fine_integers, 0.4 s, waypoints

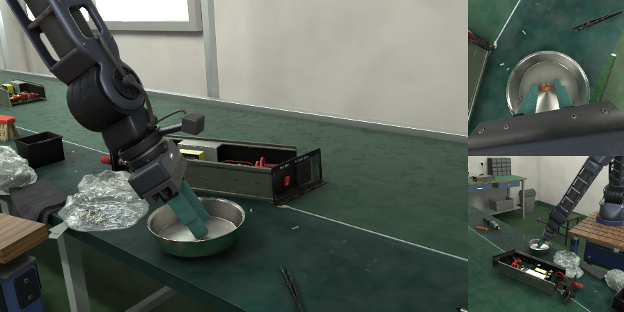R 417 449 34, 44 23 -87, 46 -89 0, 33. Camera 765 -75 351, -45 83 -33, 89 46 -5
41658,44866,3352,-28429,-6900,-7564,3306

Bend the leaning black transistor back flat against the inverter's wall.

41207,46584,8998,-29385,-5771,-6157,3306
